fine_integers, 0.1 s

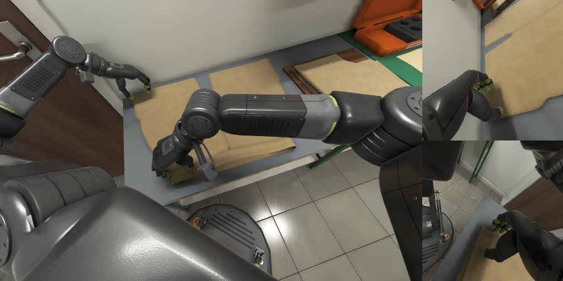R 206 219 39, 0 0 -100, -67 74 0, 50, tips 15 15 124, 21 79 125, 4 80 125, -12 80 122, -27 82 109. L 398 539 40, 0 0 -100, -86 51 0, 51, tips 15 -14 124, 21 -80 125, 4 -79 125, -12 -80 122, -28 -82 110. Base. Head 29 52. Camera 146 40 451, 39 29 -87, 47 -88 -8
20575,21937,3925,11281,-29308,15,4963,1504,1477,12413,2092,7928,12540,401,7951,12535,-1203,8030,12163,-2733,8173,10913,39819,53889,3969,-15507,27314,-45,5055,1532,-1393,12430,2079,-7975,12533,389,-7922,12542,-1226,-7993,12154,-2758,-8213,10962,0,0,0,4984,9016

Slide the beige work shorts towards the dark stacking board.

20592,21920,3825,11281,-29309,18,4926,1509,1491,12406,2042,7849,12537,399,7936,12534,-1210,8088,12159,-2730,8161,10914,39765,53806,3866,-15505,27314,-48,5031,1531,-1444,12398,2057,-7921,12532,387,-7909,12542,-1299,-8013,12151,-2758,-8218,10960,12,0,-2,4980,9015
